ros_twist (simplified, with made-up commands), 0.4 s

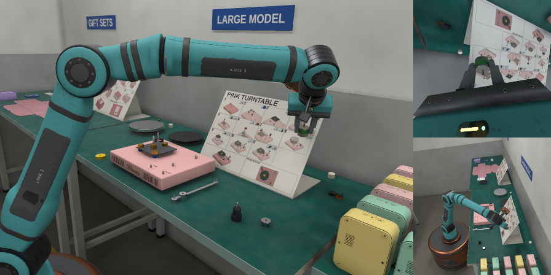R 887 119 216, 12 53 -84, -98 21 -1, 31. Base. Camera 579 -756 460, 2 95 -30, 100 -1 3

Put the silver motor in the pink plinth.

twist: {linear: {x: -0.242, y: 0.140, z: 0.022}, angular: {x: -0.08, y: 0.02, z: 0.08}}
gripper: {position: 0.000}
cmd_vel: {linear: {x: 0.000, y: 0.000}, angular: {z: 0.000}}
